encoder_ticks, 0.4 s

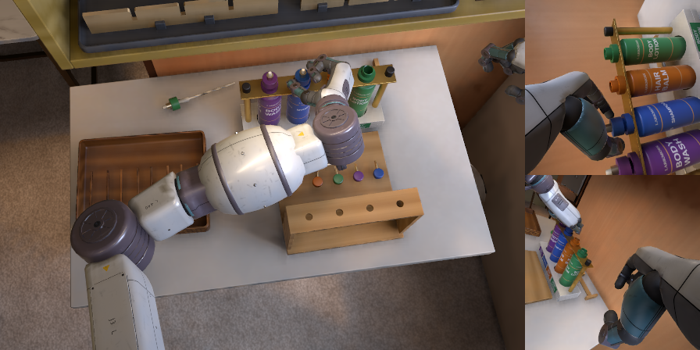R joints 117 79 -100 93 129 -39 -49, 737 -471 269, 23 21 -95, 70 64 31, 28, tips 24 24 133, 25 91 135, 9 54 93. L joints 89 17 -76 100 6 -81 6, 823 -83 226, 65 53 -55, -63 77 -1, 24, tips 21 -27 154, 22 -90 155, 8 -54 92. Torso joints 481. Base. Camera 263 77 1195, 33 -4 -94, -13 -99 0
3383,2950,907,3107,3514,1605,1490,28,24,24,133,25,91,135,9,54,93,3056,2240,1185,3181,2117,1124,2119,24,21,-27,154,22,-90,155,8,-54,92,481,0,0,2048

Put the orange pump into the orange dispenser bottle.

3383,2951,907,3108,3512,1605,1492,28,24,25,133,24,92,135,9,54,93,3084,2277,1206,3222,2198,1179,2064,24,21,-27,154,22,-89,155,8,-54,92,481,0,0,2048
